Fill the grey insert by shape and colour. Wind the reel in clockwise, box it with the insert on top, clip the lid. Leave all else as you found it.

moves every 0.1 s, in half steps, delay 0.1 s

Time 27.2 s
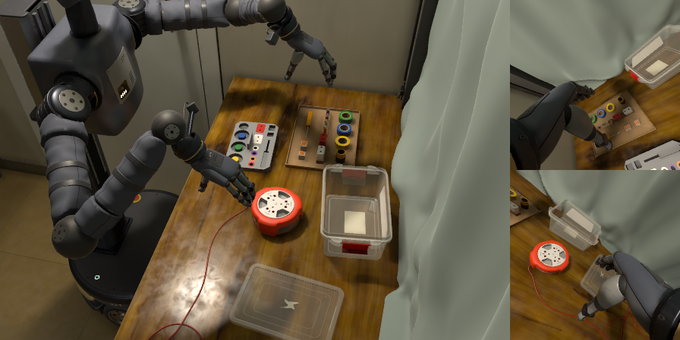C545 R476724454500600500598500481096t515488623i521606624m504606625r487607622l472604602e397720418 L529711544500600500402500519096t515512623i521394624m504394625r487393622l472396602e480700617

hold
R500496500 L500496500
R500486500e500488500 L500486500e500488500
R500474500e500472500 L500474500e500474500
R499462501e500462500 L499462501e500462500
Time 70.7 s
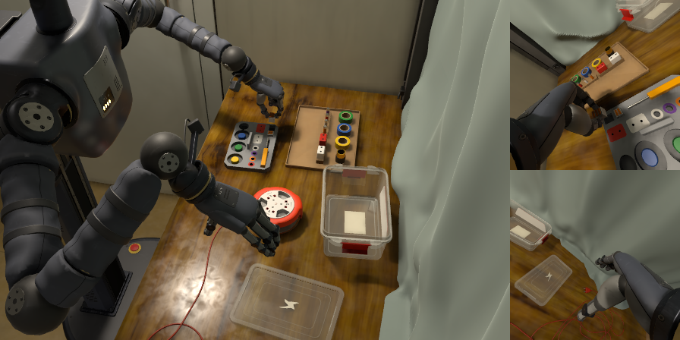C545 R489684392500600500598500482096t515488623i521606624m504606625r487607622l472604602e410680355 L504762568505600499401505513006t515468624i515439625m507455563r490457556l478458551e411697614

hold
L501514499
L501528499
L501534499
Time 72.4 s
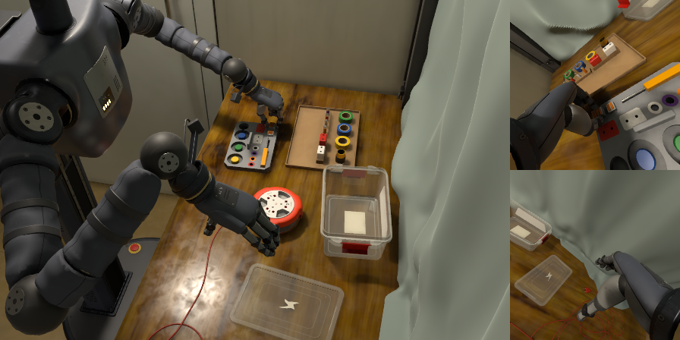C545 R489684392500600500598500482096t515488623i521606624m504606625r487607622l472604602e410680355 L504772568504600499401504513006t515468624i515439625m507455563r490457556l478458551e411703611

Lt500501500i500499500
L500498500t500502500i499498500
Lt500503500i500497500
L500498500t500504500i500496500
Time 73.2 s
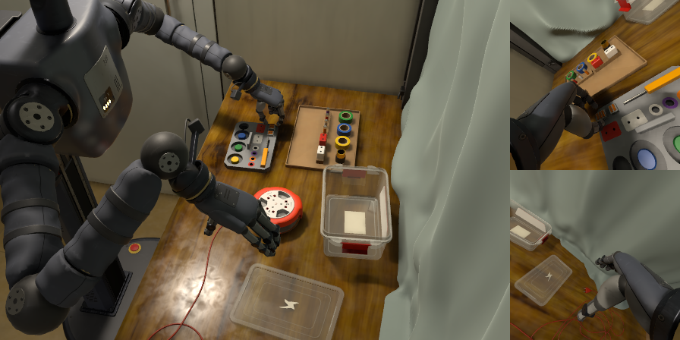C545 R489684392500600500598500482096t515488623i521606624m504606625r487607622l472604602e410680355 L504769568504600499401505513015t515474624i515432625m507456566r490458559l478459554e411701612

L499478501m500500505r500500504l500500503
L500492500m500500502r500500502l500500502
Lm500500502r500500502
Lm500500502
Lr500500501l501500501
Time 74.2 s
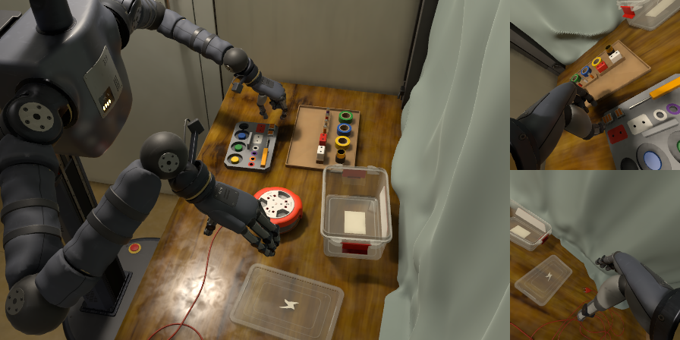C545 R489684392500600500598500482096t515488623i521606624m504606625r487607622l472604602e410680355 L506763568504600499401505512027t515482625i515423626m506457574r490459566l479460559e413698613

L597494518500486500500
L604498519499486501500
L604498519500486500500
L604498519500484500500
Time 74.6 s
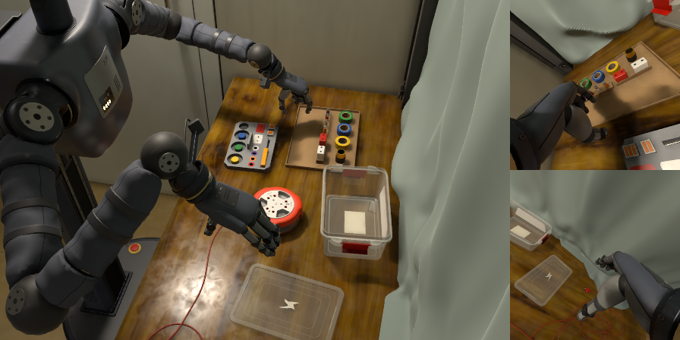C545 R489684392500600500598500482096t515488623i521606624m504606625r487607622l472604602e410680355 L526761572503600499400503502038t515490624i515416625m506457574r490459566l479461560e427705607

L604500519500484500500
L604500519501484499500
L599502519501486499500
L586506518501488499500
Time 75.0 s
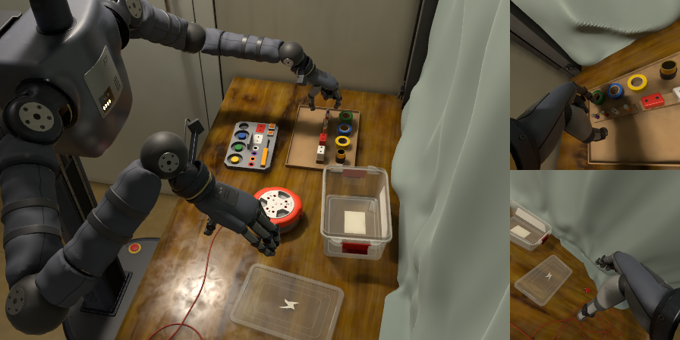C545 R489684392500600500598500482096t515488623i521606624m504606625r487607622l472604602e410680355 L549761576502600499400502490039t515490624i515416625m506457574r490459566l479461560e445709594

L566512514501490499500
L540520509501494499500
L519518503501496499500
L506510503
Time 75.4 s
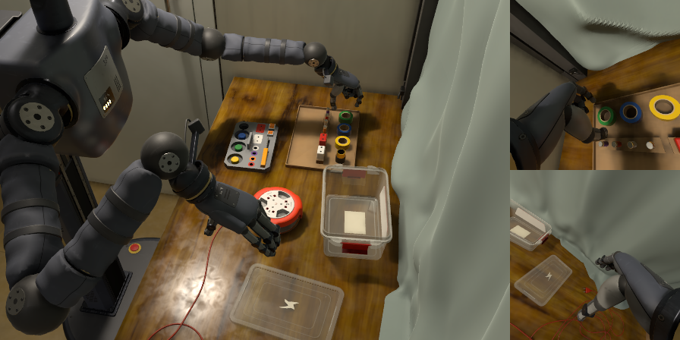C545 R489684391500600500598500482096t515488623i521606624m504606625r487607622l472604602e410680355 L564763579502600499401502484039t515490624i515416625m506457574r490459566l479461560e459708584

hold
hold
hold
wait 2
L499500501
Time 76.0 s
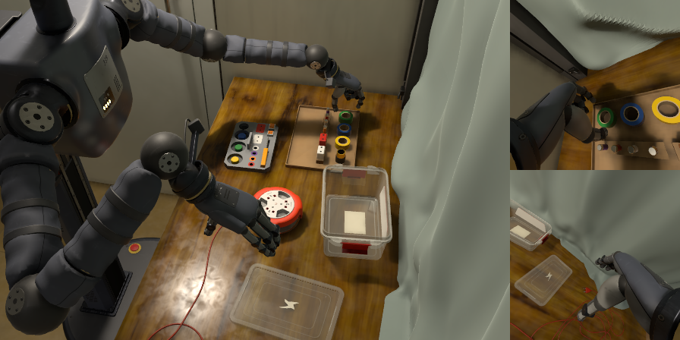C545 R489684392500600500598500482096t515488623i521606624m504606625r487607622l472604602e410680355 L564765580503600500402503483039t515490624i515416625m506457574r490459566l479461560e460708582

hold
L499500501
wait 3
L500498500e501508490
Le499518477
Le500524470
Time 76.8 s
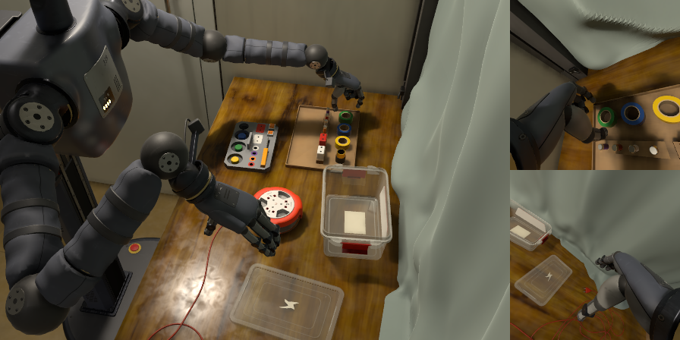C545 R489684392500600500598500482096t515488623i521606624m504606625r487607622l472604602e410680355 L564765580503600500402503483039t515490624i515416625m506457574r490459566l479461560e459709582

Le500524467
Le501520466
Le502518464
hold
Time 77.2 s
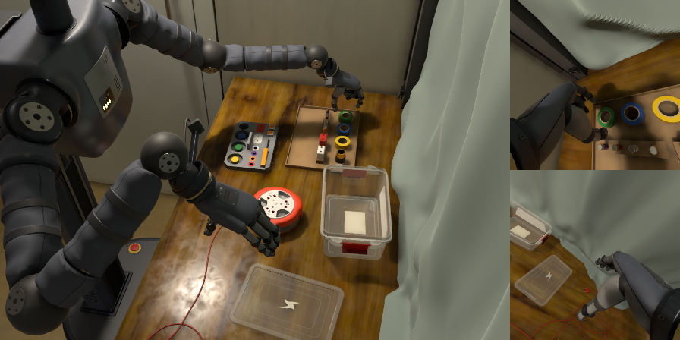C545 R489684392500600500598500482096t515488623i521606624m504606625r487607622l472604602e410680355 L564765580503600500402503483039t515490624i515416625m506457574r490459566l479461560e459713575

hold
hold
L500504500
L500520500
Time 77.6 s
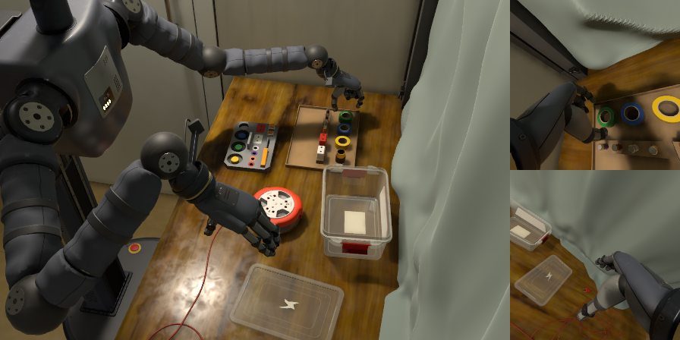C545 R489684392500600500598500482096t515488623i521606624m504606625r487607622l472604602e410680355 L564765580503600500402503483039t515490624i515416625m506457574r490459566l479461560e459715572

L501536499
L501540499
L501534499
L500518500
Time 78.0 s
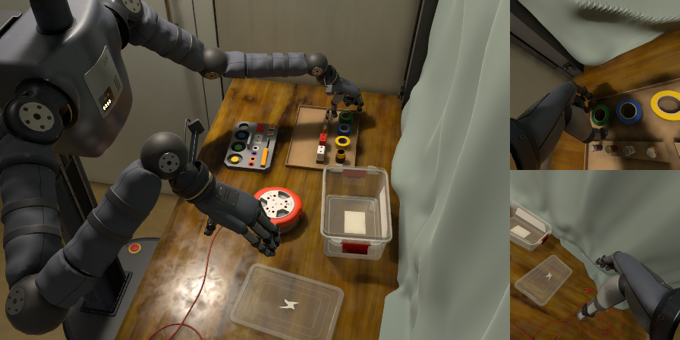C545 R489684392500600500598500482096t515488623i521606624m504606625r487607622l472604602e410680355 L564772580502600500402502483039t515490624i515416625m506457574r490459566l479461560e460715571

hold
hold
Lt500495500i500504500
L500500500t500494500i500505500
Li500505500
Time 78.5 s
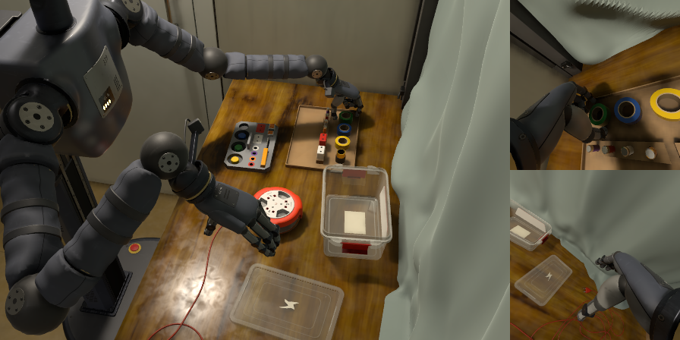C545 R489684392500600500598500482096t515488623i521606624m504606625r487607622l472604602e410680355 L564773580503600500402503483035t515488624i515418625m506457574r490459566l479461560e460715570

Lt500496500i500505500
Lt500497500i500505500
Lt500497500i500505500
Lt501496500i500505500
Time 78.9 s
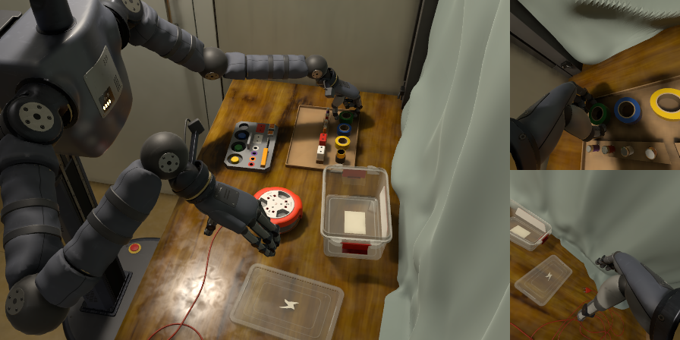C545 R489684392500600500598500482096t515488623i521606624m504606625r487607622l472604602e410680355 L564774580503600500402503483028t515483624i515424626m506457574r490459566l479461560e460715570

Lt501500500i500501500
Lt501494499i501506499m500500499l500500499
Lt500488498i501512497m500500497r500500497l500500497
Lt500484497i501516496
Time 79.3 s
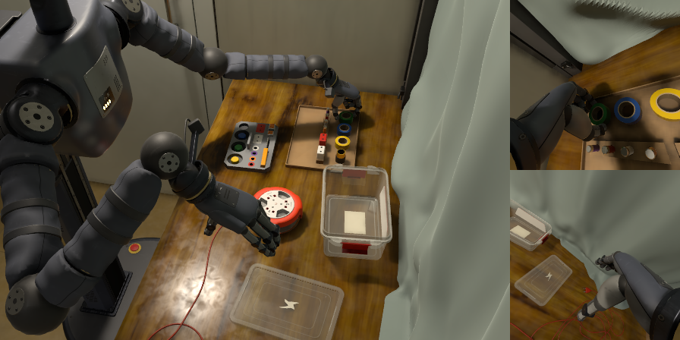C545 R489684392500600500598500482096t515488623i521606624m504606625r487607622l472604602e410680355 L564774580503600500402503483026t515482624i515426625m506457574r490459565l479460559e460715570

Li501515497m500500497r500500497l501500497
Lt501484497i502515497m500500497r500500497l501499498
Lm500500497l501499498
Lm500500497r500500497l500500498
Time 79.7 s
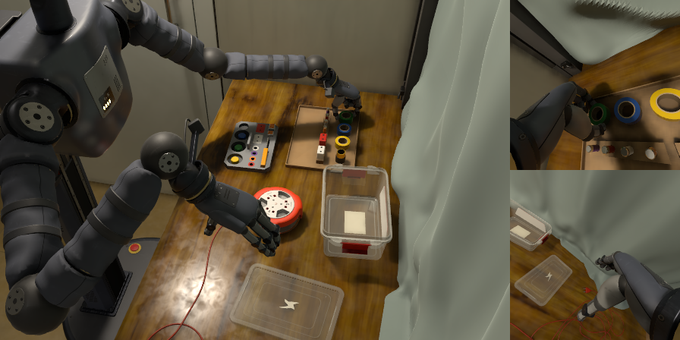C545 R489684392500600500598500482096t515488623i521606624m504606625r487607622l472604602e410680355 L564774580503600500402503483025t515481624i515427625m507457569r490459561l479460556e460715570

L500496500m500500497r500500497l500500498
L500482500
L497462500500502500500m500500497r500499497l500499498
L484442497500506500500
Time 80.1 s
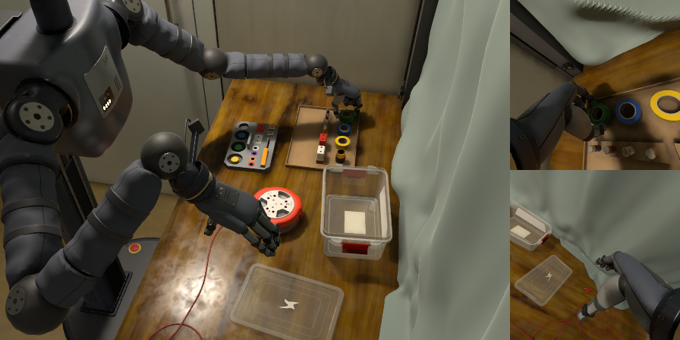C545 R489684392500600500598500482096t515488623i521606624m504606625r487607622l472604602e410680355 L564771580503600500402503483024t515481624i515427625m507457566r490459558l479460553e460715571

L467430489499512501500e467516524
L439448478499524501500m500499498r499499499l500499499
L415476469500534500500
L405494465500538500500
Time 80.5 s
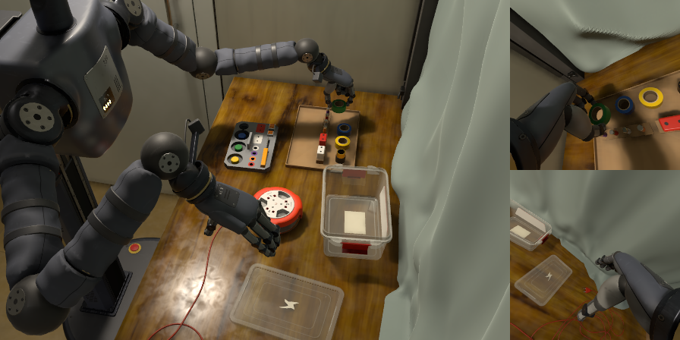C545 R489684391500600500598500482096t515488623i521606624m504606625r487607622l472604602e410680355 L555759576503600500400503496025t515481624i515427625m507456563r490458556l478458551e452718576

L403498464499538501500
L403502464500538503500
L403502464499540501500
L403502464499540501500
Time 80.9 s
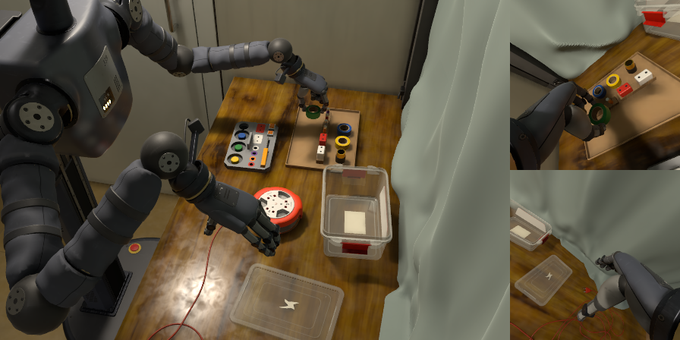C545 R489684392500600500598500482096t515488623i521606624m504606625r487607622l472604602e410680355 L534758568503600500403503524025t515481624i515427625m507456563r490458556l478458551e434722586

L403502464499538501500
L405502465499538501500
L405502465499538501500
L403502464499538501500
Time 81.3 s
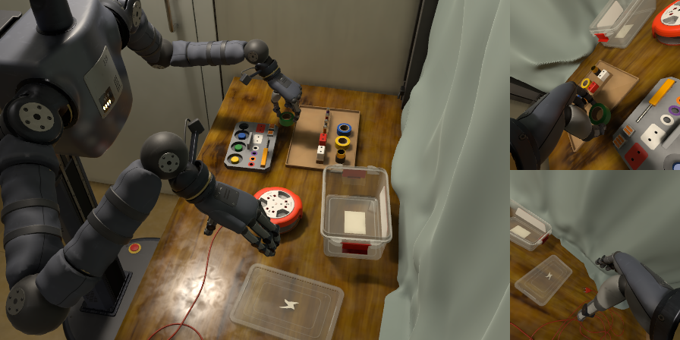C545 R489684392500600500598500482096t515488623i521606624m504606625r487607622l472604602e410680355 L513758560503600499414503551025t515481624i515427625m507456563r490458556l478458551e418720594

L403502464499538501500e440480524
L405500465499538501500e443478521
L406502466499538501500e447474520
L415506469499536501500e454476518
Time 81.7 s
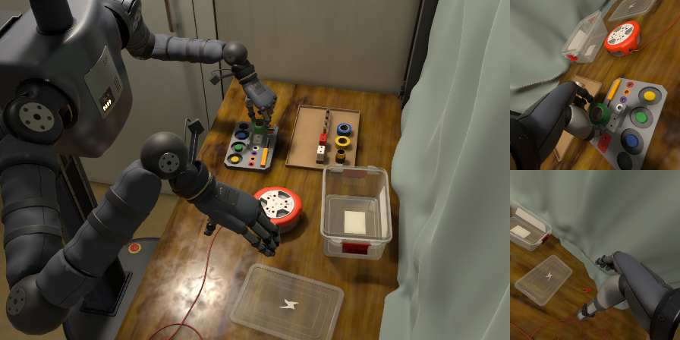C545 R489684392500600500598500482096t515488623i521606624m504606625r487607622l472604602e410680355 L492758552502600499432503573025t515481624i515427625m507456563r490458556l478458551e404716600

L428510472499530501500
L449518481499520501500
L471522490499510501500
L488516495499504501500
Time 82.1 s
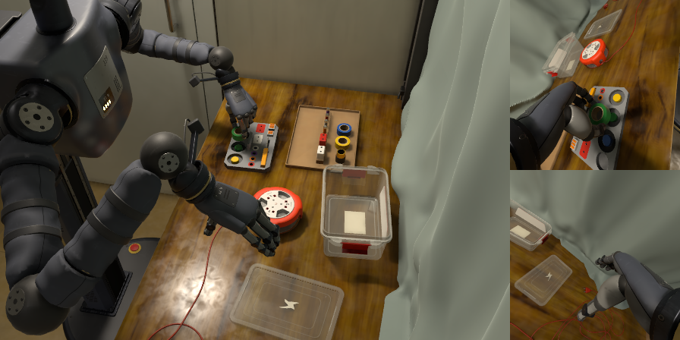C545 R489684392500600500598500482096t515488623i521606624m504606625r487607622l472604602e410680355 L478761547502600498447503585025t515481624i515427625m507456563r490458556l478458551e395712602

hold
L500500500
hold
L500502500
L501514499
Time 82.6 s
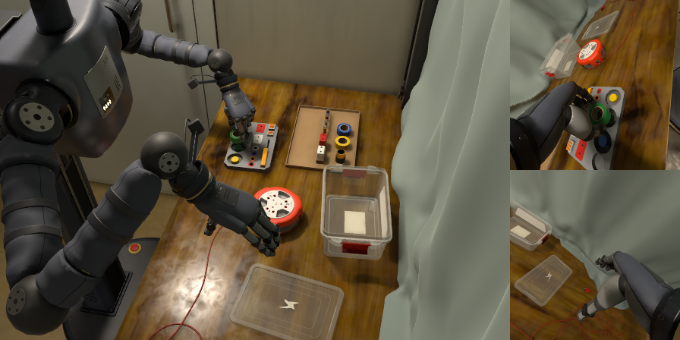C545 R489684392500600500598500482096t515488623i521606624m504606625r487607622l472604602e410680355 L477763547501600497448503585025t515481624i515427625m507456563r490458556l478458551e395712602

L503526497
L501532499
L500532500
L499526499
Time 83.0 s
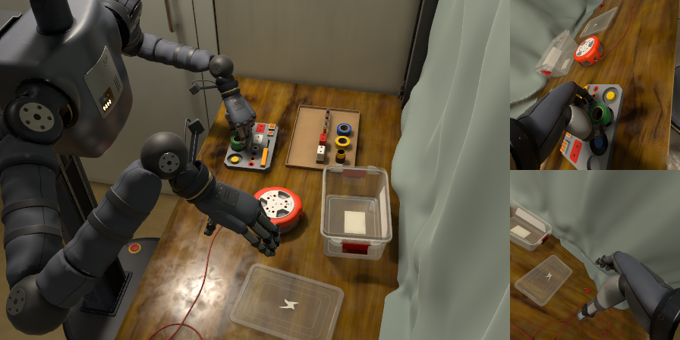C545 R489684392500600500598500482096t515488623i521606624m504606625r487607622l472604602e410680355 L478768547501600497448503585025t515481624i515427625m507456563r490458556l478458551e395713601

L500516500
L500508500
L500502500
hold
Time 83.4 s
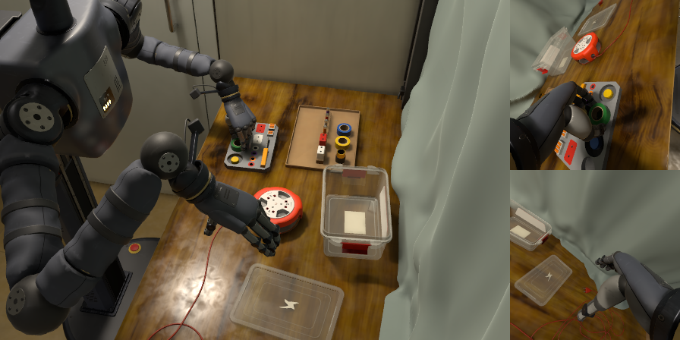C545 R489684392500600500598500482096t515488623i521606624m504606625r487607622l472604602e410680355 L478772546501600497448503585025t515481624i515427625m507456563r490458556l478458551e395714599

hold
L500502500
L500506500
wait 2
L500500500t501488498i501512498r500499500
L500498500t500496500i500504500
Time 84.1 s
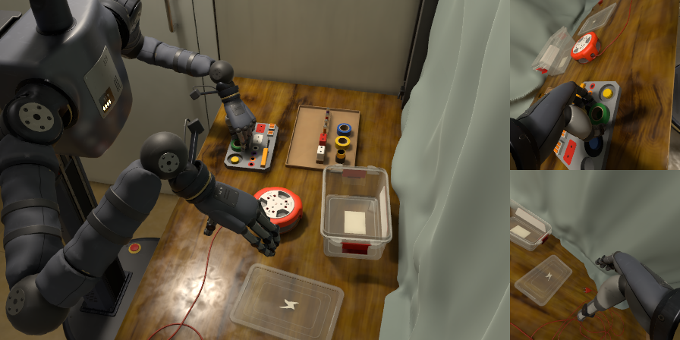C545 R489684392500600500598500482096t515488623i521606624m504606625r487607622l472604602e410680355 L478772547501600498448503585025t515481624i515427625m507456563r490458556l478458551e395714599

Lt500501500i500499500r500501500
Lt500502500i500498500r500501500
Lt500503500i500497500
Lt500504500i500496500
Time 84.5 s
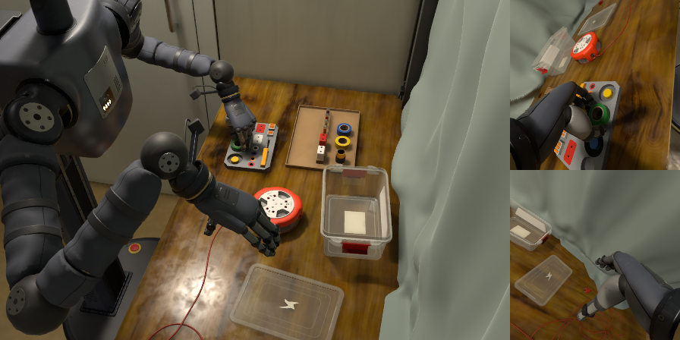C545 R489684392500600500598500482096t515488623i521606624m504606625r487607622l472604602e410680355 L478772546501600497448503585028t515483624i515425625m507456563r490458556l478458551e395714599

Lt500505500i500494500m500501505r500500503l501502502
Lm500501506r500501504l500501502
Lm500500506r500501508l501502505
L500496500t500503500i500497500m500500506r500501506l500501504
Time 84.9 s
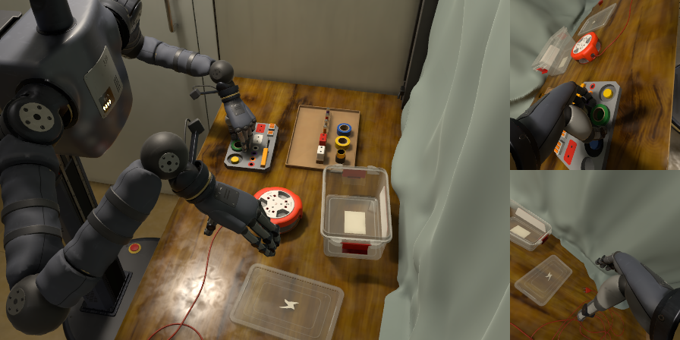C545 R489684392500600500598500482096t515488623i521606624m504606625r487607622l472604602e410680355 L478772546501600497448503585035t515488624i515419625m507457568r490459559l478459553e395714599

L500482500m500500505
L503466500m500500504r500500502l500500502
L518452500501498501500
L541448502501496501500r500500501l500500502
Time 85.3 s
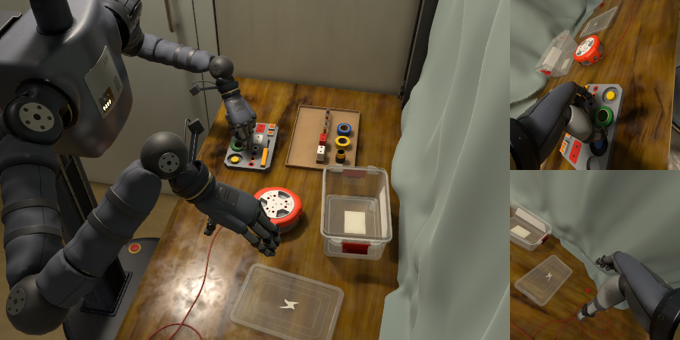C545 R489684392500600500598500482096t515488623i521606624m504606625r487607622l472604602e410680355 L478767546501600498448503585039t515490624i515417625m507457574r490460565l478461557e395713601

L570468504500492500500r500500501e558514493
L591490504500490500500e573526479
L599498503500488500500l501500501
L601500502500488500500
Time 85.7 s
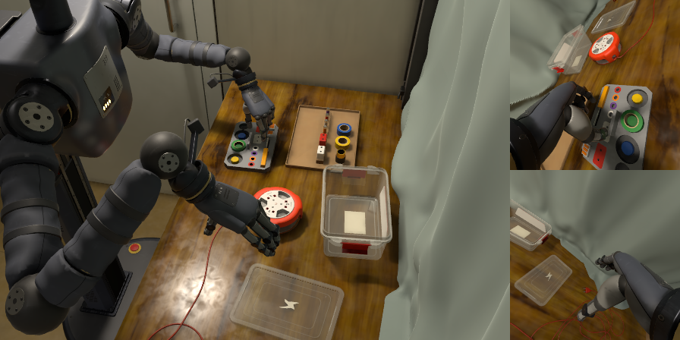C545 R489684392500600500598500482096t515488623i521606624m504606625r487607622l472604602e410680355 L495761547501600498443502582039t515491624i515417625m507456574r490460566l478461559e407716600

L601500502500488500500
L599498503500488497500
L599498503500488497500
L599500503501488499500
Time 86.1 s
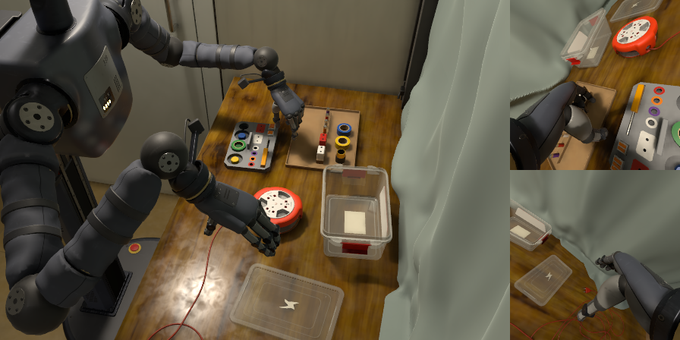C545 R489684392500600500598500482096t515488623i521606624m504606625r487607622l472604602e410680355 L517761548501600498435502576039t515491624i515416625m507456574r490460566l479461559e426719594

L598500502500488500500
L599500503501488499500
L599500503500488497500
L595500502500490497500
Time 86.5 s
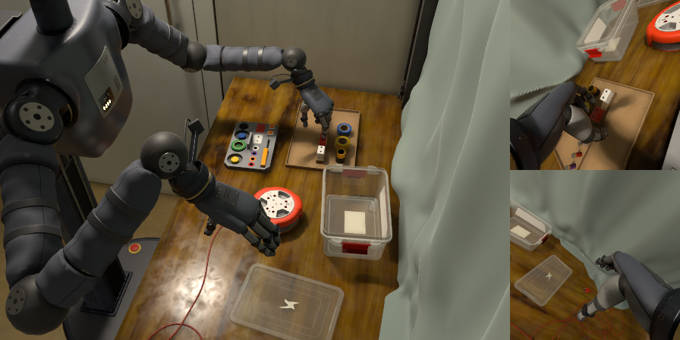C545 R489684392500600500598500482096t515488623i521606624m504606625r487607622l472604602e410680355 L539761549501600498429502570039t515491624i515416625m507456574r490460566l479461559e444718585

L584504503501490499500
L571508502501492499500
L547516502501494499500
L526520502
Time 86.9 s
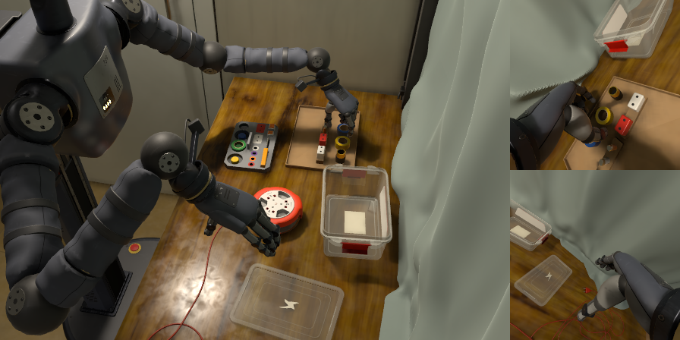C545 R489684391500600500598500482096t515488623i521606624m504606625r487607622l472604602e410680355 L556762549501600498424502566039t515491624i515416625m507456574r490460566l479461559e460713575

L510514501
hold
hold
hold
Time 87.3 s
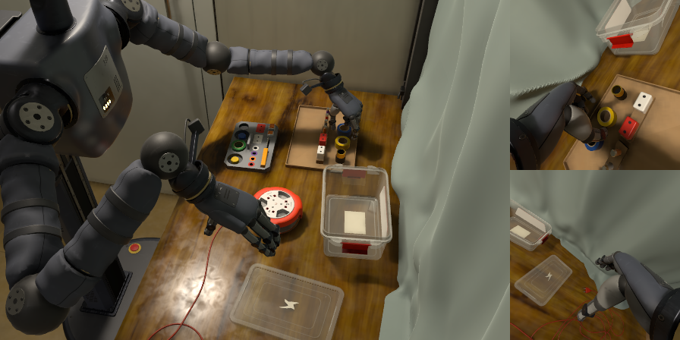C545 R489684392500600500598500482096t515488623i521606624m504606625r487607622l472604602e410680355 L558765549501600499424502565039t515491624i515416625m507456574r490460566l479461559e463712572

L500520500
L500540497
L500542497
L500532500
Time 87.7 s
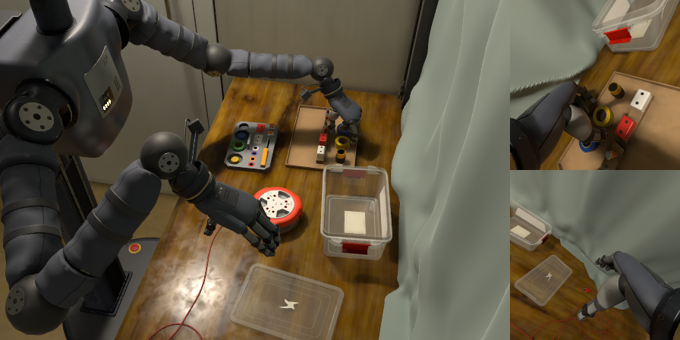C545 R489684392500600500598500482096t515488623i521606624m504606625r487607622l472604602e410680355 L558770549501600499424502565039t515491624i515416625m507456574r490460566l479461559e463712571

L500518500
hold
hold
hold
hold
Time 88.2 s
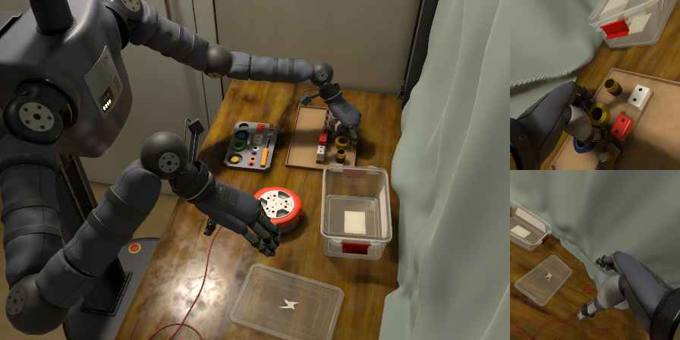C545 R489684392500600500598500482096t515488623i521606624m504606625r487607622l472604602e410680355 L558773549502600499424502565039t515491624i515416625m507456574r490460566l479461559e464712569

Lt500495500i500505500
hold
Lt500495500i500505500
Lt500496500i500505500
L500500500t500496500i500505500
